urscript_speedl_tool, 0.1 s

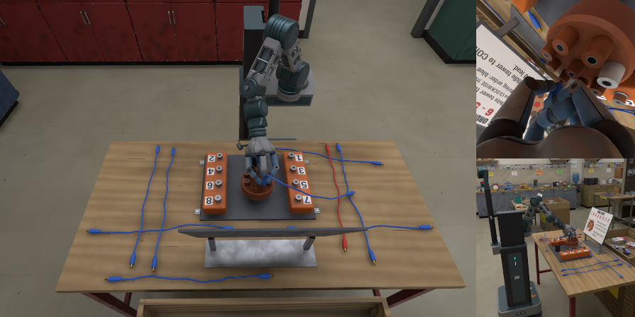R 93 829 558, 10 62 -78, 99 -1 12, 10, tips 0 -11 157, -15 0 130, 0 17 157, 23 0 97. Base. Camera 990, 0 78 62, 100 0 0

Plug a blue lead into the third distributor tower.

speedl(in_tool([0.000, 0.000, 0.000, 0.00, 0.00, 0.00]), a=5)
rq_move(255)
set_thumb([0.000, 0.000, 0.000])
set_index([0.000, 0.000, 0.000])
set_middle([0.000, 0.000, 0.000])
set_ring([0.000, 0.000, 0.000])
set_base([0.000, 0.000, 0.00])
